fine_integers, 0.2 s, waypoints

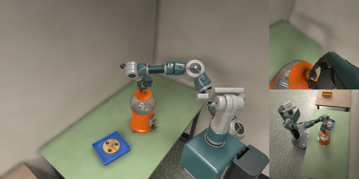R 584 -45 1173, 0 -2 -100, 14 -99 2, 15, tips 15 27 124, 15 68 125, 6 45 63, -10 43 56, -22 42 51. Base. Camera -162 555 1910, 64 -46 -61, -59 -81 -1
58437,-4492,117291,31174,2169,-72,1466,1479,2656,12359,1481,6777,12550,636,4468,6300,-1009,4307,5589,-2201,4210,5075,0,0,0

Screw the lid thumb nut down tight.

58552,-4384,117329,31207,-384,-38,6,1626,3053,12260,1581,6174,12399,637,4471,6292,-1021,4332,5578,-2164,4211,5065,1,3,1
